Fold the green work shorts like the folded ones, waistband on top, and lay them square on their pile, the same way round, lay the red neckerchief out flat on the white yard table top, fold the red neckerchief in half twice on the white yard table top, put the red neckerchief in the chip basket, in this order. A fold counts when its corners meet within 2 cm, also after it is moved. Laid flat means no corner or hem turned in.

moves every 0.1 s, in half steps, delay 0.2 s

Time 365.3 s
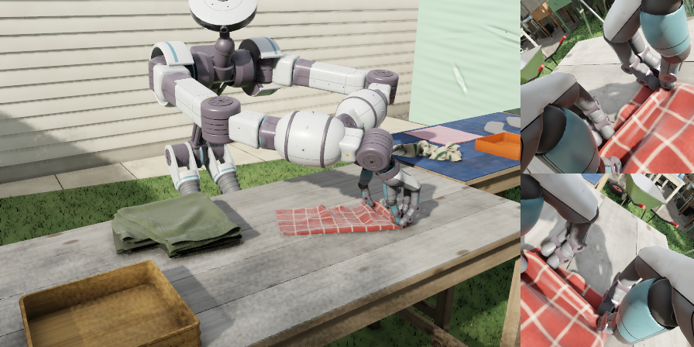C519 R594636546500600500592500539000t522557652i530574653m506559652e471570579 L586637577503600500402503518023t522463652i530420653m506418654e613567683

L503502500502500511500m500498501
L503504500503500507500
Li500496500
Lt500502500i500495501
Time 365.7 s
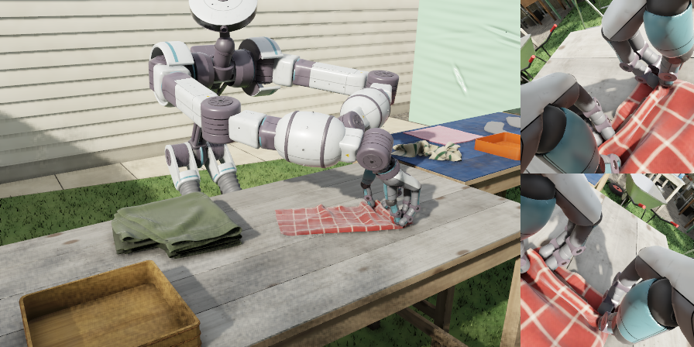C519 R594636546500600500592500539000t522557652i530574653m506559652e470570579 L586638577495600501402495518023t522463653i530421654m506418654e614568685

hold
Li501495501
Li501495501
Li501495501
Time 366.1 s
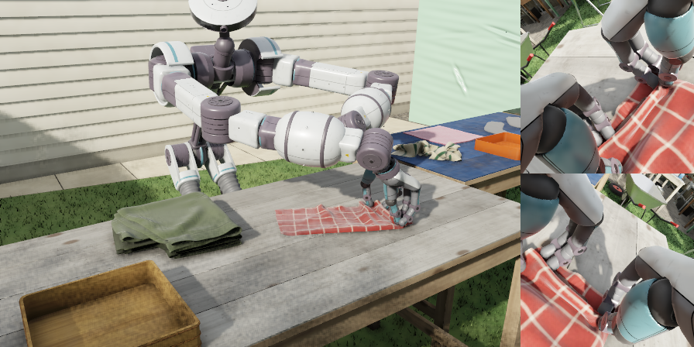C519 R594636546500600500592500539000t522557652i530574653m506559652e470570579 L586637577494600502402494518027t521466653i529419654m506418655e614568685

hold
L503506500t500504500i500491501m500497500
L508506499t500507500i500487501m500493500
L511506498t500508500i500485500
L510506500t500507500i500487500
Lt500505500
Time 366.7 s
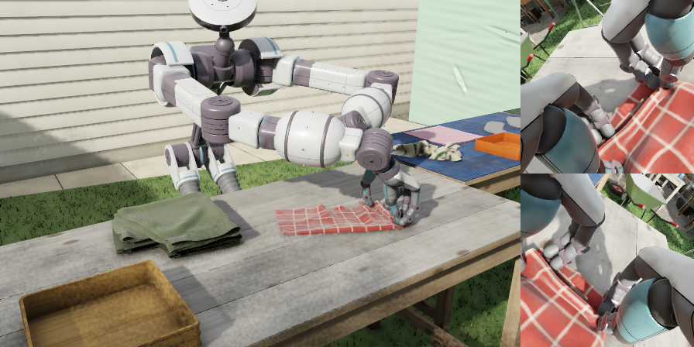C519 R594636546500600500592500539000t522557652i530574653m506559652e471570579 L587637577494600502402494518037t521470653i530413654m506413655e614568685

Lt500501500
Lt500499500i500496501
Lt500495500i500499501m500502500
Lt501490499i500504500m500503499
Lt501486497i500508499m500505498
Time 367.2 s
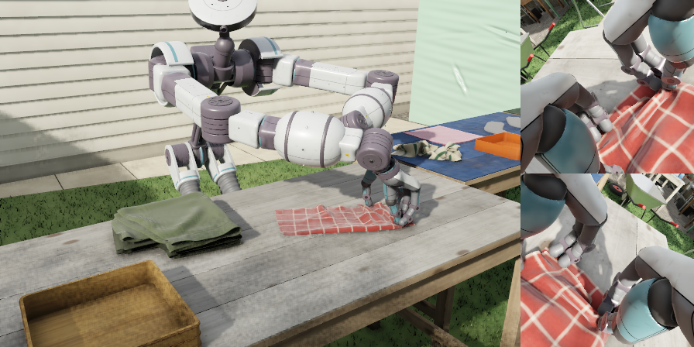C519 R594636546500600500592500539000t522557652i530574653m506559652e471570579 L588637577494600501402494518046t521474653i530406654m506410655e614568686

L502508501500500503500t501488498i500508499m500505499
Lt500496500i500504500m500503500
Lt499512502i500498501m500495501
hold
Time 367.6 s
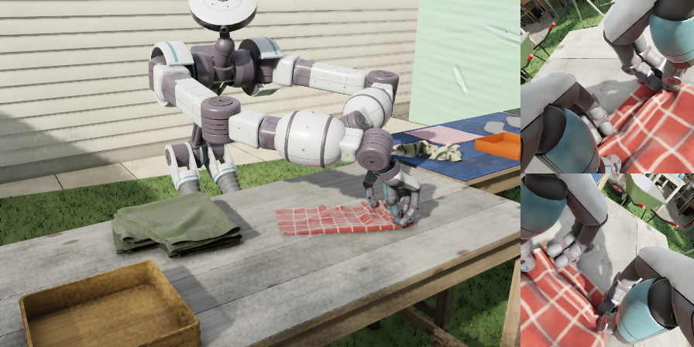C519 R594636546500600500592500539000t522557652i530574653m506559652e471570579 L589638577494600501402493518026t522461651i530413653m506416653e614568686

Li500496501
hold
hold
Li501496501
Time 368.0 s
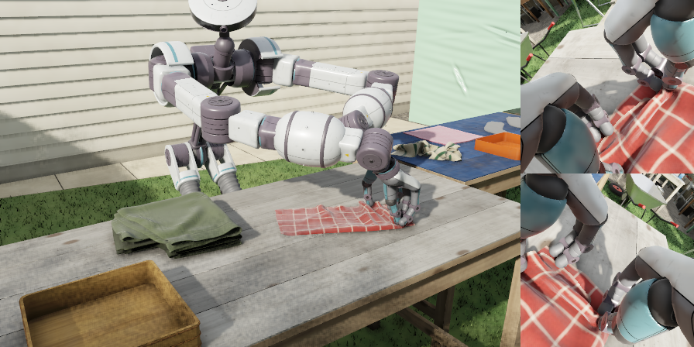C519 R594636546500600500592500539000t522557652i530574653m506559652e470570579 L588637577493600501402493518041t521473653i530412654m506410654e614568686

hold
L497508500501500496500i501495501
L497510500499500492500
L497512500500500490500i500495501e495498489
L498512499499500492500e497496493
hold
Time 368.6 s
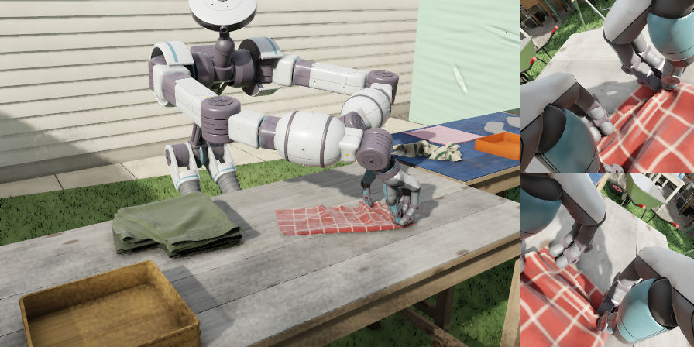C519 R594636546500600500592500539000t522557652i530574653m506559652e471570579 L588638577497600500402497518042t521473653i530411654m506410654e614568685

L502510501501500498500i500496501
hold
Li500498501
hold
L502510501500500500500
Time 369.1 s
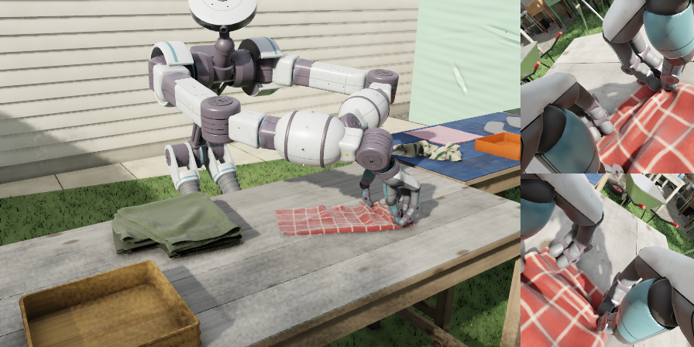C519 R594636546500600500592500539000t522557652i530574653m506559652e471570579 L588638577501600500402501518043t521473653i530409655m506410654e614567684

Lt500501501i500498500
hold
Li500499500
L502512501t501501500
L502514501i500500499
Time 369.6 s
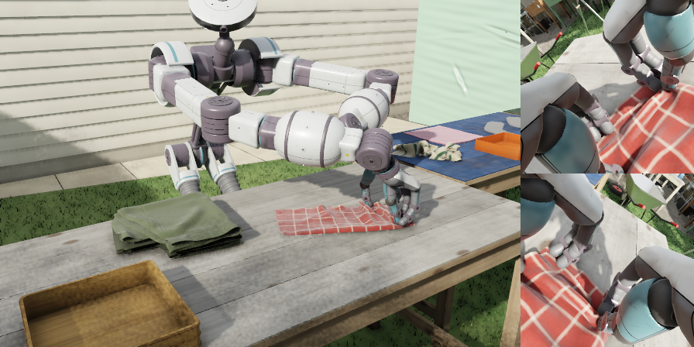C519 R594636546500600500592500539000t522557652i530574653m506559652e471570579 L588638577501600500402501518043t521473653i530409655m506410654e614567684

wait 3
L500514500i500501500
hold
hold
L496514502t500498500i500502500m500503500
L492514501t500494500i500505500m500506500
L489514502501500496500t500491500i500509500m500510500
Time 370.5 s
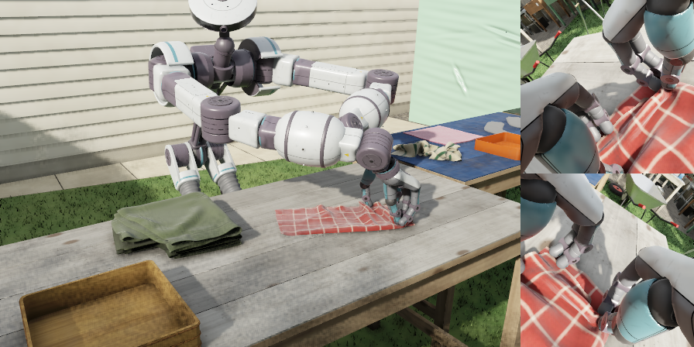C519 R594636546500600500592500539000t522557652i530574653m506559652e471570579 L588638577500600500402500518043t521473653i530409654m506410654e614567685

L490514503t500490500i500511500m500510500
L493514503t500496500i500509500m500505500
L496514502t501503500i500504500m500503500
L496514502501500496500t501498500i500502500
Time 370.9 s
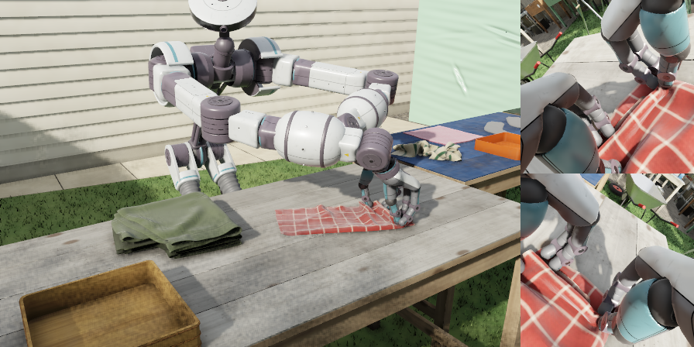C519 R594636546500600500592500539000t522557652i530574653m506559652e471570579 L586638577501600500402501518027t521466653i530417654m506420654e613567684

Lt502487497i500508497m500505498
Lt503476493i500515495m500508497
Lt503474491i499516494m500509496
Lt502483494i499510497m500507498
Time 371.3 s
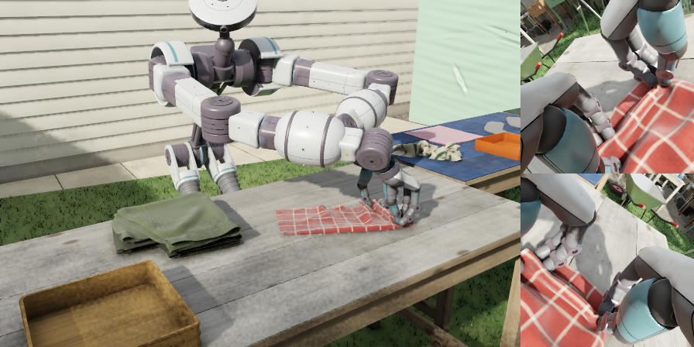C519 R594636546500600500592500539000t522557652i530574653m506559652e471570579 L585638578502600500402502518018t521462652i530423654m506423654e613567683

Lt501491497i500507498m500503500
Lt501494499i500505499m500500501
Lt500498500i500504500m500499502
L500508500t500501501i500502500
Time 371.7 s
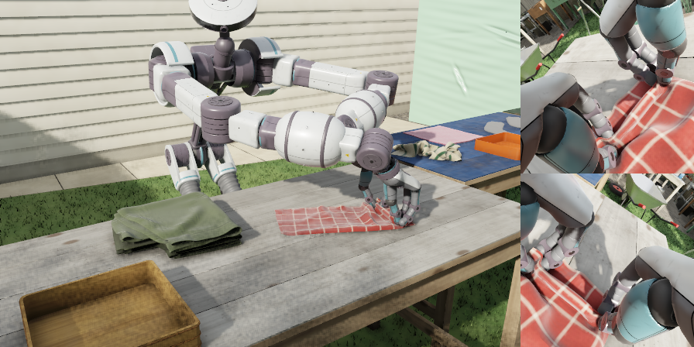C519 R594636546500600500592500539000t522557652i530574653m506559652e471570579 L585639578502600500402503518000t523449649i529430652m506432651e613568683

Lt499503502i500501501m500499502
Lt499504502i500499501
L503506500500500497500t499505502i500498501m500498501
L507502497499500492500t499510502i500492501m500492501
L511498498498500489500t499516502i500486501m500486500
L512498496500500490500t499516502i500486501m500485500
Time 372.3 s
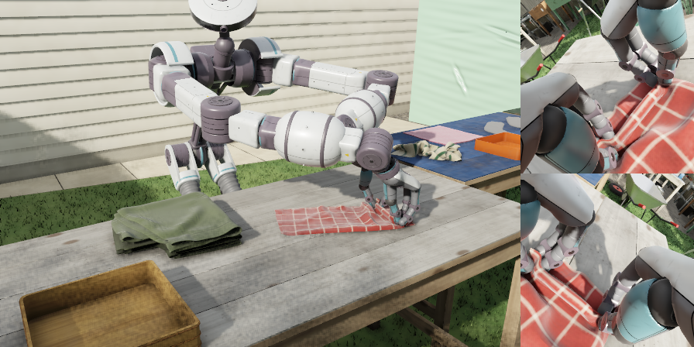C519 R594636546500600500592500539000t522557652i530574653m506559652e471570579 L586638578504600499402504518002t522452651i530429653m506430654e613568683

L512498496500500493500t500515501m500490500
L511498498t500512501
L510500500500500497500t500509500
L508502499t500506500
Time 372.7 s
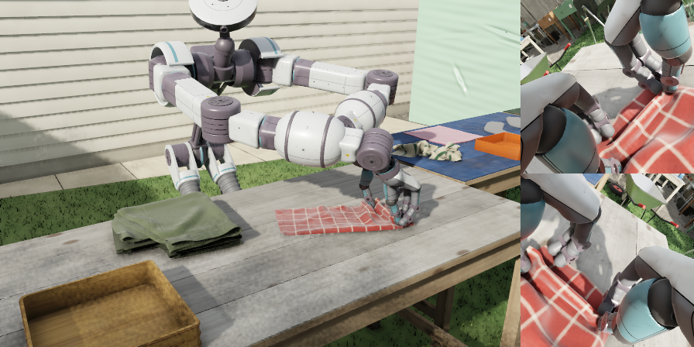C519 R594636546500600500592500539000t522557652i530574653m506559652e471570579 L588637577509600499402510518033t521468653i530415654m506414654e613567682

hold
Lt500502501
L500502500t500500501
Lt501499501
Lt501498500
hold
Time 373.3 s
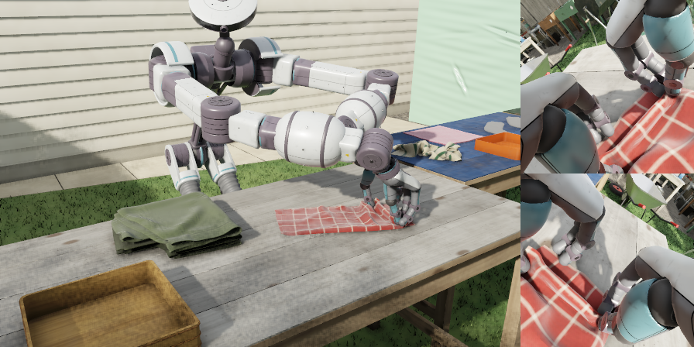C519 R594636546500600500592500539000t522557652i530574653m506559652e471570579 L590637577510599498402510518040t521474653i530414655m506414654e613567683

Lt501497500
hold
Lt500497500
hold
L503506500503500507500t500498500
L506508499502500514500t500498500
L507508500503500517500e506498512
L506508499503500517500
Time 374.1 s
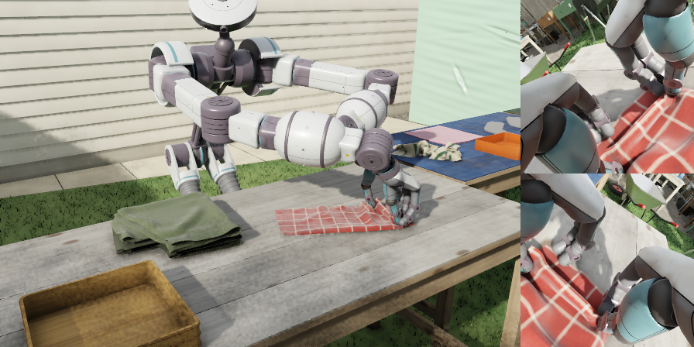C519 R594636546500600500592500539000t522557652i530574653m506559652e471570579 L590637577507600499402507518036t521470653i530414655m506414654e613567683

hold
hold
L500504500
hold
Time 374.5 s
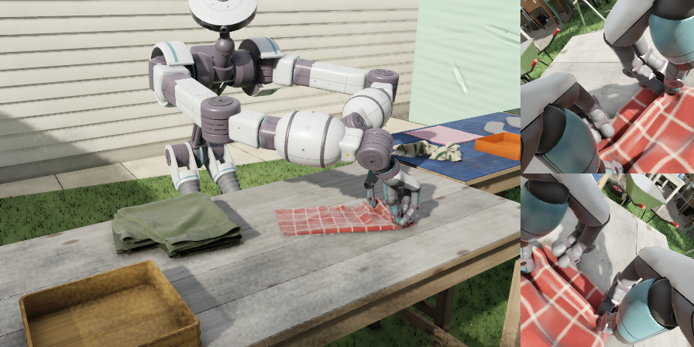C519 R594636546500600500592500539000t522557652i530574653m506559652e470570579 L590638577498600501402498518035t521469653i530414654m506414654e614567685

hold
L500508500
L500512500500500503500t500500499
Li501499501
Lt500501500
L500512500i501498501
hold
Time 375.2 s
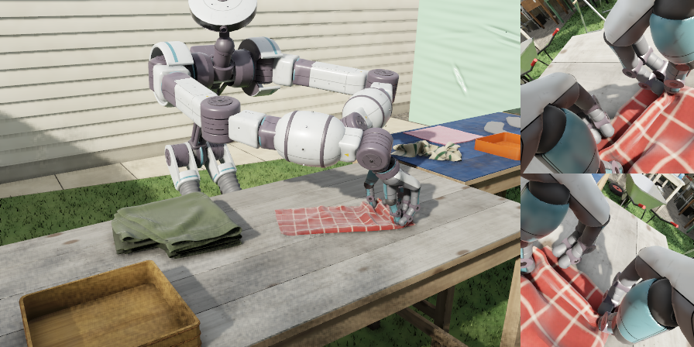C519 R594636546500600500592500539000t522557652i530574653m506559652e471570579 L590638577498600500402498518035t521469653i530415654m506414654e614567685

hold
L498512499501500498500
L498512499501500496500i500497500
L497512500501502496500i500496501
hold
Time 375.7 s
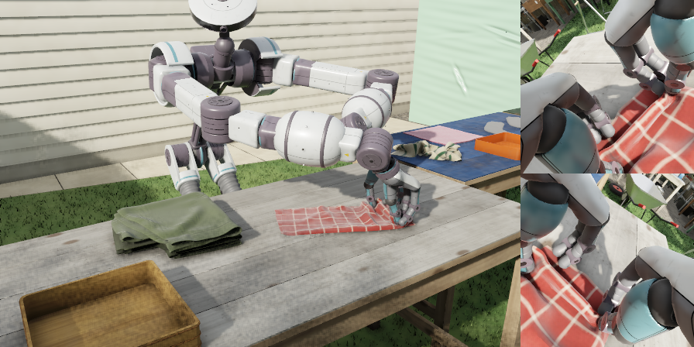C519 R594636546500600500592500539000t522557652i530574653m506559652e470571579 L590638577499600500402499518035t521470653i530415655m506414654e614567685

Li500499500
hold
Li500500499
Lt501502501
Li500501500
hold
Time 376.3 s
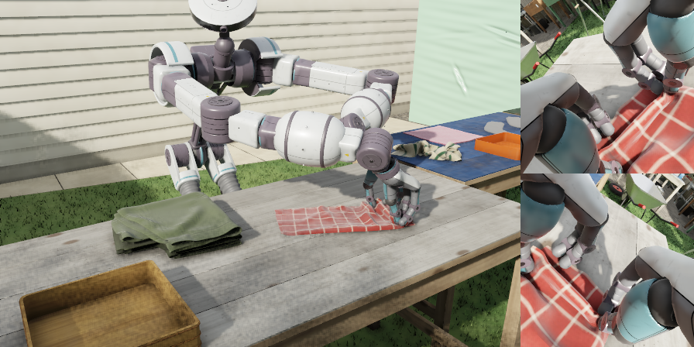C519 R594636546500600500592500539000t522557652i530574653m506559652e470571579 L590638577500600500402500519035t521469653i530413654m506414654e614567685

hold
L503514500500500500500t501503500
L503514500502500501500
L503514500502500501500
L500514500t501503501
Lt501502501
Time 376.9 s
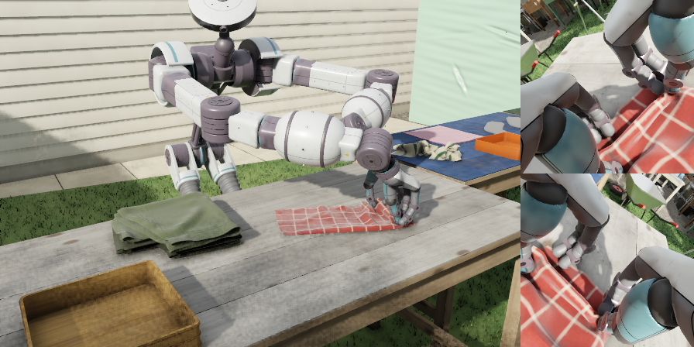C519 R594636546500600500592500539000t522557652i530574653m506559652e471571579 L590638576499600500402499518036t521470653i530414654m506414654e614567685

Lm500500501
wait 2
L494514501t501499500i500500501m500501500
L492514501t500495500i500504500m500505500
L490514503t500495500
L492516501t500496500i500506500m500504500
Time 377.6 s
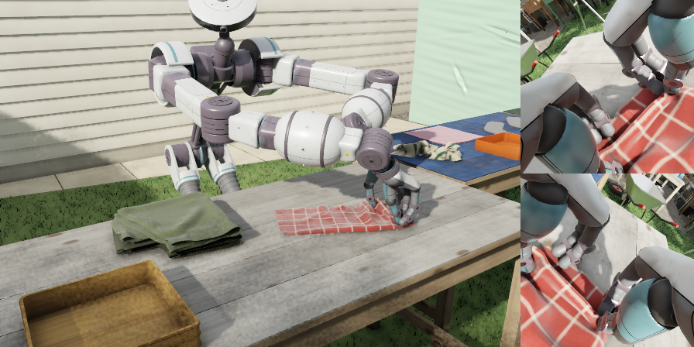C519 R594636546500600500592500539000t522557652i530574653m506559652e470571579 L590638577499600500402499518035t521469653i530414655m506415654e614567685

Lt501494499i500505499
Lt502484496i500512497m500505498
Lt503475492i499518495m500508497
Lt502481494i499514496m500506498
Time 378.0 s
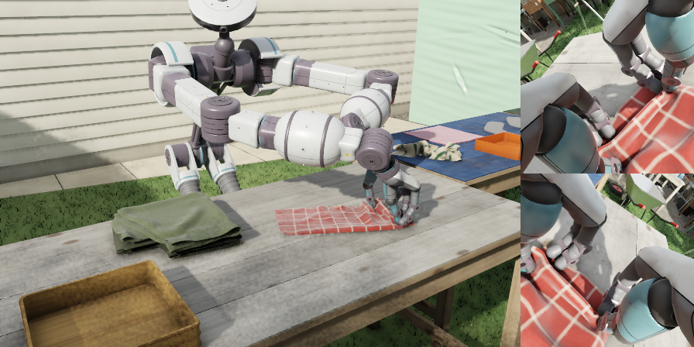C519 R594636546500600500592500539000t522557652i530574653m506559652e471571579 L589638577499600500402499518025t521464653i530417655m506419654e614567685

Lt500493498i500505499
Lt499502501i500499501m500499501
Lt499505502i500498501
Lt499507503i500497502m500498502
Lt499507503i500496502
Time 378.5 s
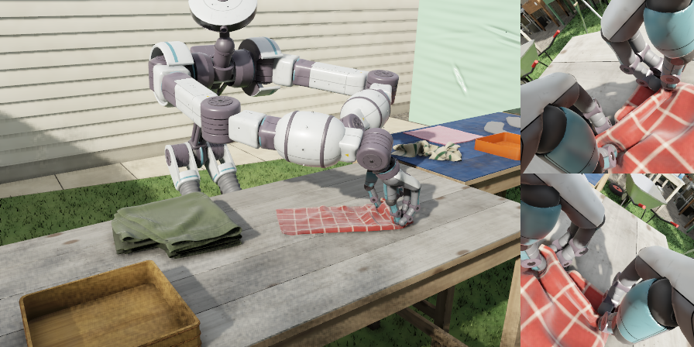C519 R594636546500600500592500539000t522557652i530574653m506559652e470570579 L589639577499600500402499518001t523449649i530429652m506426652e614568685

Lt499507502
hold
Lt500506502i500496502m500499501
hold
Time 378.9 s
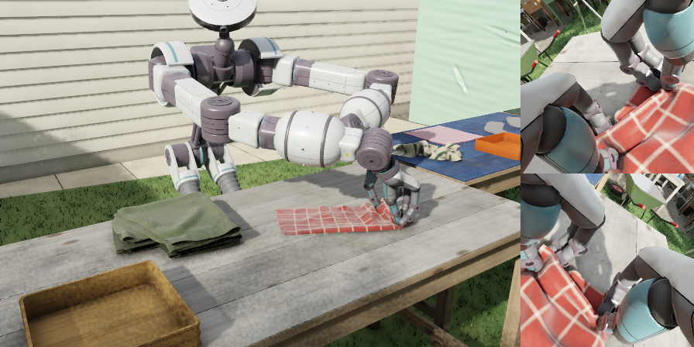C519 R594636546500600500592500539000t522557652i530574653m506559652e470570579 L588638577499600500402499518005t522453651i529428653m506425653e614567685

Lt500505502i500495502
Lt500501501i500498501m500500501
Lt501491497i500504498m500504499
Lt502481493i500511496m500507498
Lt503476490i500515494m500509497
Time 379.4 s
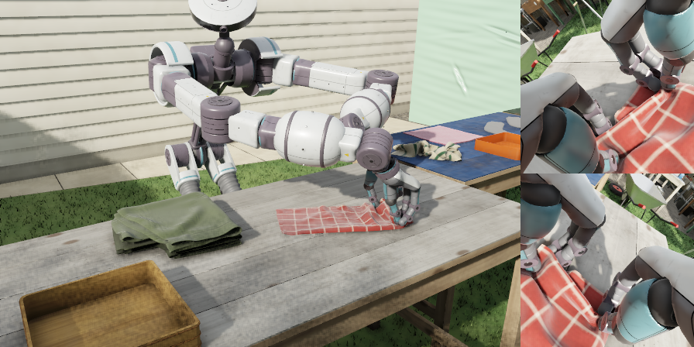C519 R594636546500600500592500539000t522557652i530574653m506559652e470571579 L588638577499600500402499519007t522454652i529428653m506426654e614567685

Lt502481492i500512496
Lt502481492
L500510500t503480492i499513495
Lt503480492i499514495m501503499
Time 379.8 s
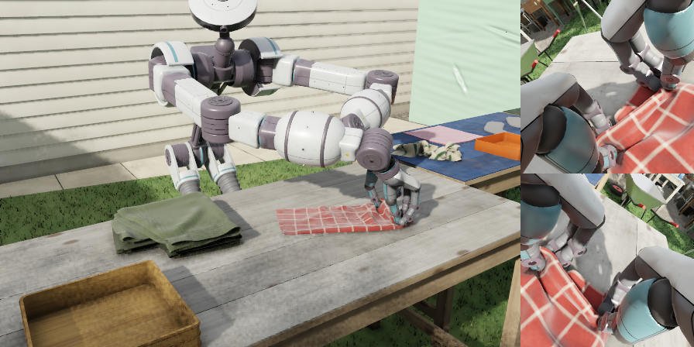C519 R594636546500600500592500539000t522557652i530574653m506559652e471571579 L589638577499600500402499518000t522448650i530430652m506433651e614568685

Lm501504499
Lt503480492i500515495
hold
Lt503479491i500516494m500505498
Lt503478491
hold
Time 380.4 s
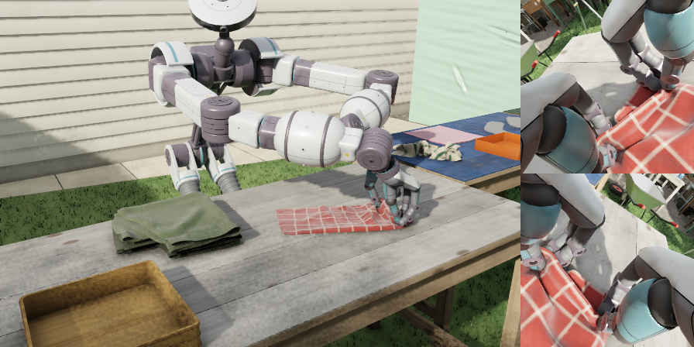C519 R594636546500600500592500539000t522557652i530574653m506559652e470570579 L589638577499600500402499518000t522449650i530431653m506433652e614567685

hold
Lm500505498
hold
L500510500t503478491
L501504498i500517494
R501500498 L501498498
R501496498 L501488498t503477490
R500488500 L500478500i498517493m501505498
R500478500 L500468500t503477490e503478500
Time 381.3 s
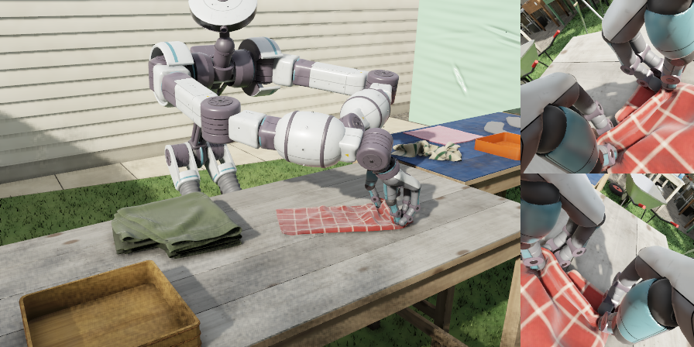C519 R594636546500600500592500539000t522557652i530574653m506559652e470570579 L589638577499600500402499518000t522448651i531431654m506435652e614567685

R499472502 L500466500i498518493
R500468500 L500464500
R500470500 L500468500
R501476498 L501474498t503476490m500505498
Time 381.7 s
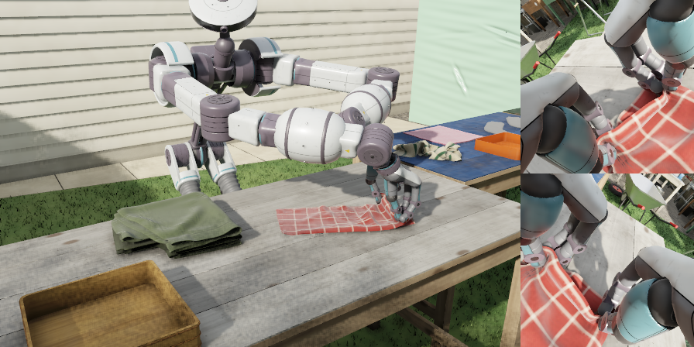C519 R594632546500600500592500539000t522557652i530574653m506559652e470569578 L589633577499600501402499518000t521448651i530430654m506435652e614564685

R500484500 L500486500
L500494500
Lt503475489i499519492m501506497
hold
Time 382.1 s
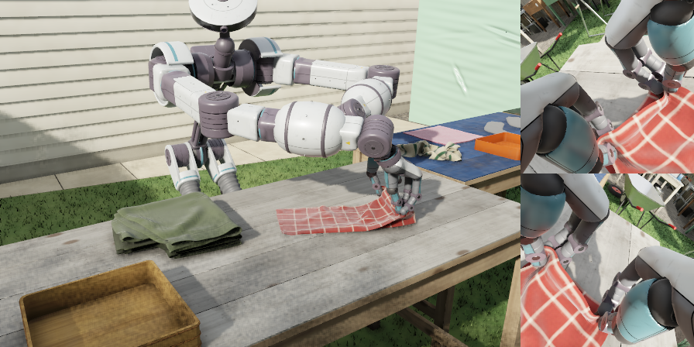C519 R594627546500600500592500539000t522557652i530574653m506559652e470566578 L589627577499600501402499518000t521448651i530431654m506435652e615562685

hold
Li497519492
hold
L497502500
R497502500 L493506500
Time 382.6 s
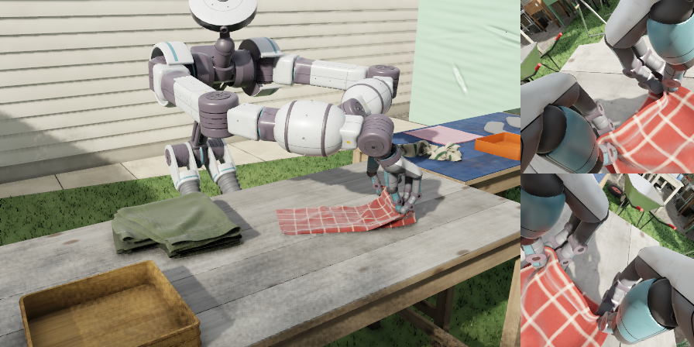C519 R594627546500600500592500539000t522557652i530574653m506559652e470566578 L589627577499600501402499518000t521447651i531431654m506435653e615562685

R496502502 L487510501498500499500
R494504501 L483514500500500497500
R493504503 L477516501
R492506501 L474518499501500496500
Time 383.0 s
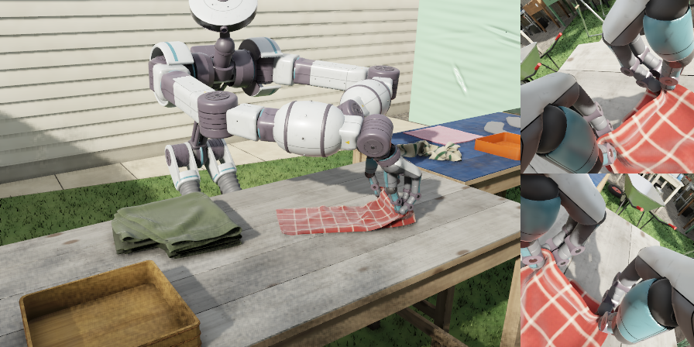C519 R593627546500600500592500539000t522557652i530574653m506559652e469566577 L587629577499600500402499519000t521447651i529431654m506435653e614563685

R492506501 L471522499499500494500e492504484
R492506501 L470522498
R492506501 L471520499500500497500
R492506501502498501500 L477520501500498497500
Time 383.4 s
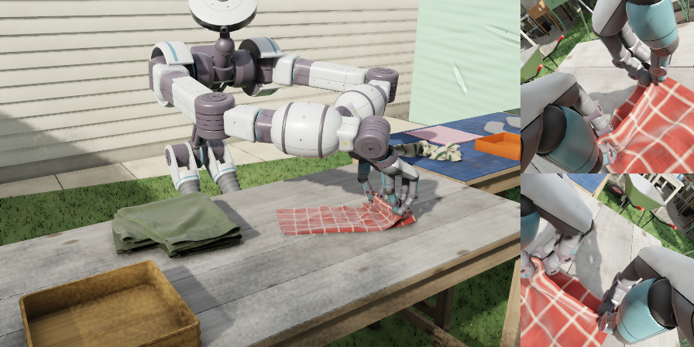C519 R592628547500600500592500539000t522557652i530574653m506559652e467567576 L582633577502600500402502519000t521447651i529431654m506435653e613565682

R492506501e495494497 L487518501500500497500
R494504501e495492497 L494514501500500497500
R496502502e492498497 L499510502
R499500502 L498506499
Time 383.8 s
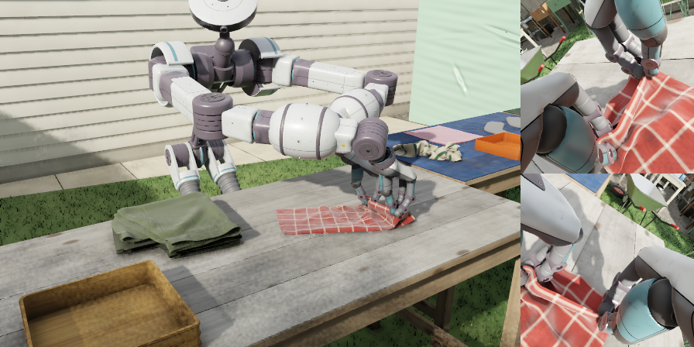C519 R590629547500600500592500540000t522557652i530574653m506559652e465567576 L578636577504600499402504518000t521447651i529431654m506435653e611567679

L500504500
L500502500
hold
hold
L503502500500500497500t504478490i500518492m500505497
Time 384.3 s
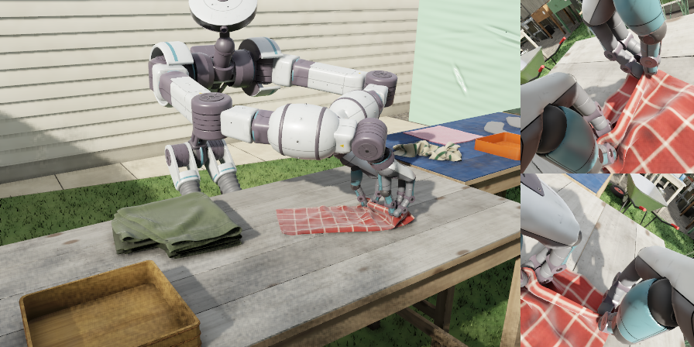C519 R590629547500600501592500540000t522557652i530574653m506559652e465567575 L578637577505600499402505518000t521447651i529431654m506435653e611567679

L504500501497500493500t502494496i500504497m500493500
L507500500499500492500t501520502i500483500m499477502
L508500499499500492500t501532502i499473500m500470502
L508500499499500494500t501537502i500472501m500478501
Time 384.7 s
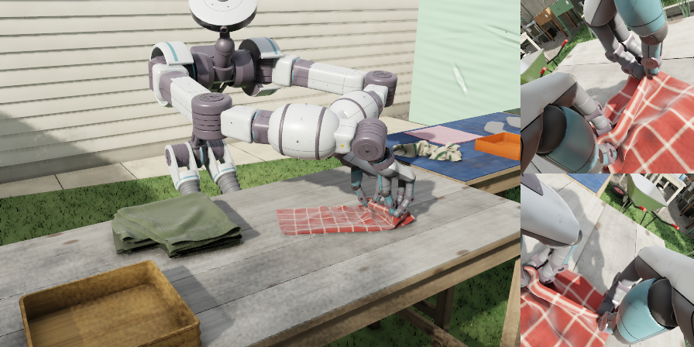C519 R590630547500600501592500540000t522557652i530574653m506559652e465567575 L579637577507600498402508518000t521447651i530430654m506432652e611567679

L507500500499500494500t500521500m500486500
L507500500t499512500i500492500
L507502497500500497500t499506500i500498500
L508502499i500501500
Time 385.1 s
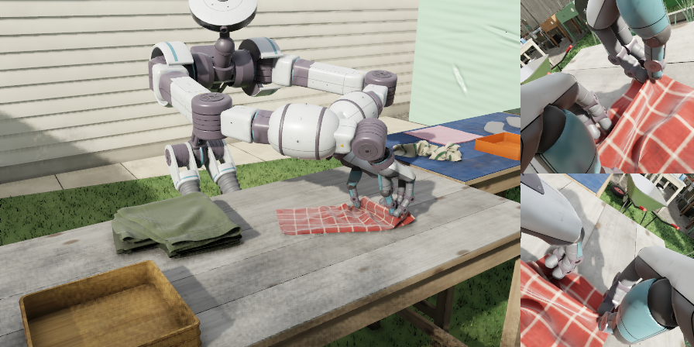C519 R590629547500600500592500540000t522557652i530574653m506559652e465567575 L580637577512599498402512518058t522481653i530402654m506404654e611567678

L508502499
L508502499
L508502499t500499500
L508502499500500500500t500498501
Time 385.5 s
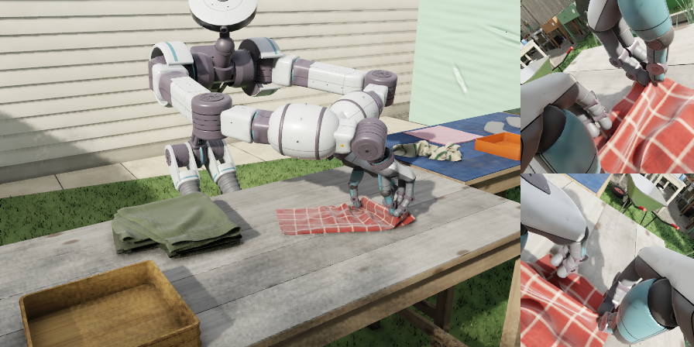C519 R590629547500600500592500540000t522557652i530574653m506559652e465567575 L582636576512599498402512518064t521486653i530402654m506402654e611567679

L508502499t500497501
L507502497t500497501
L508502499500500503500t500496500
L508502499t500496500
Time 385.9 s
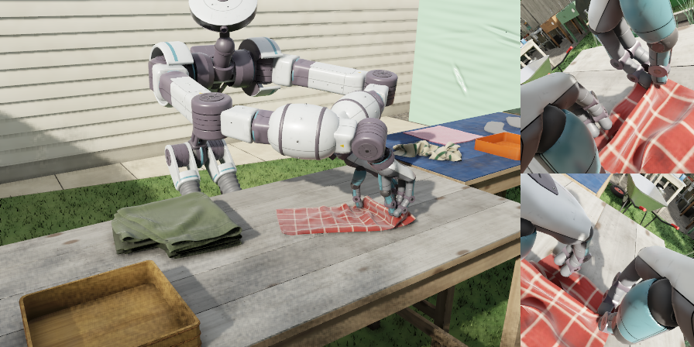C519 R590629547500600500592500540000t522557652i530574653m506559652e465567575 L583636576512599498402512518063t521486653i530402654m506402654e611567679

L508502499
L506500499500500500500t500497500
L507500500t500498500
L506500499500500503500e504492505
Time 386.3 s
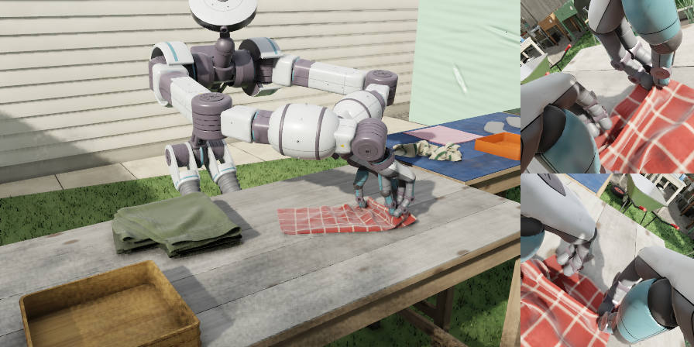C519 R590629547500600501592500540000t522557652i530574653m506559652e465567575 L585637576510599498402510518060t521482654i530402654m506402654e612567680

L507502497
L507500497500500503500
Lt500501499
hold
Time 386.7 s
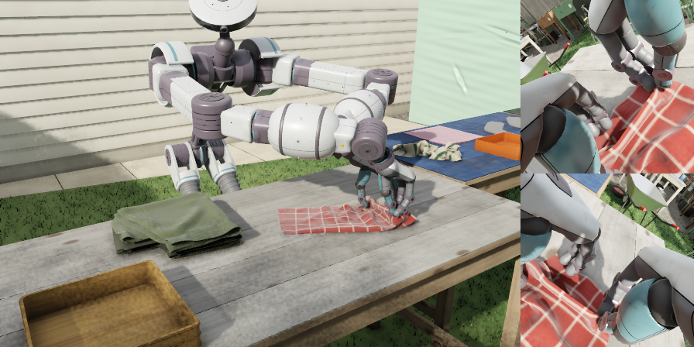C519 R590629547500600500592500540000t522557652i530574653m506559652e465567575 L586637575509600498402509518059t521481654i530402654m506402654e612566680

Lt500501500
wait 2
L503504500501500506500
L503508500501500508500
L503508500502500511500
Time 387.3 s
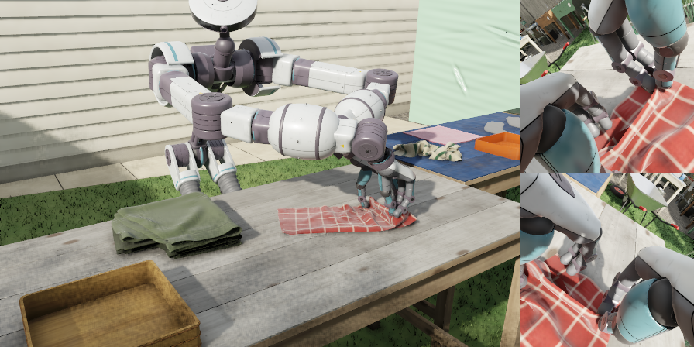C519 R590629547500600501592500540000t522557652i530574653m506559652e465567575 L586637575508600498402508518060t521482653i530402654m506402654e612566681

L503508500500500510500
L503508500501500506500
L500506500502500504500
hold
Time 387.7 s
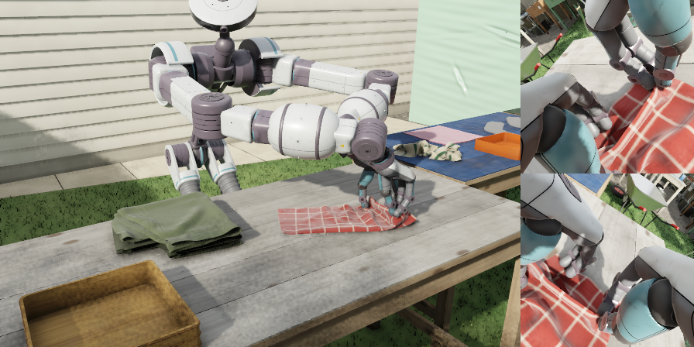C519 R590629547500600500592500540000t522557652i530574653m506559652e465567575 L587638575501600499402501518060t521482653i530402654m506402654e613567682

Lt500501500
hold
Li500500501m500500501
hold
L500506500
L500506500
L500508500
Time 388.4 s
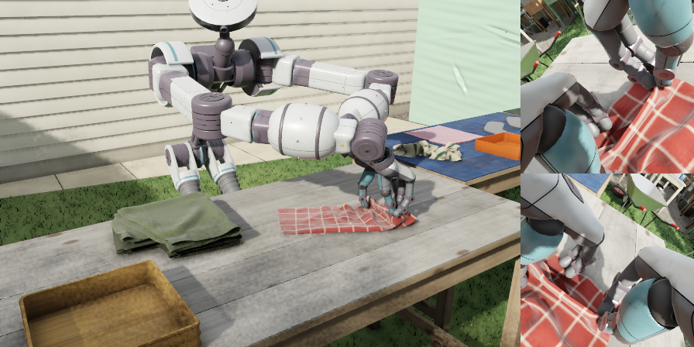C519 R590629547500600500592500540000t522557652i530574653m506559652e465567575 L587638575500600500402500518060t521482653i530402655m506402655e613567682

L500510500500500500500
L500510500498500499500
hold
L500510500i500499499
hold
